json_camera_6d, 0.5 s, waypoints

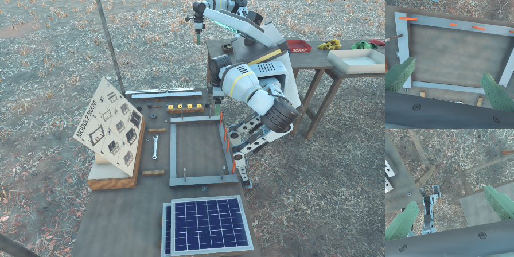R 43 -648 1492, 0 73 68, 5 -68 73, 110. L 113 -109 977, 1 72 70, -4 70 -72, 110. Base. Camera 1643, 0 -73 -69
{"right": {"position": [0.043, -0.648, 1.492], "rotation": [-0.999, -0.033, 0.041, 0.052, -0.684, 0.727], "gripper": 0.110}, "left": {"position": [0.113, -0.109, 0.977], "rotation": [0.999, 0.025, -0.034, -0.042, 0.697, -0.715], "gripper": 0.110}, "base": [0.000, 0.000, 0.000]}

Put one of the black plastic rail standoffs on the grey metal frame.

{"right": {"position": [0.043, -0.648, 1.492], "rotation": [-0.999, -0.033, 0.041, 0.053, -0.684, 0.727], "gripper": 0.110}, "left": {"position": [0.104, -0.095, 0.982], "rotation": [0.999, -0.035, 0.018, 0.039, 0.794, -0.607], "gripper": 0.110}, "base": [0.000, 0.000, 0.000]}
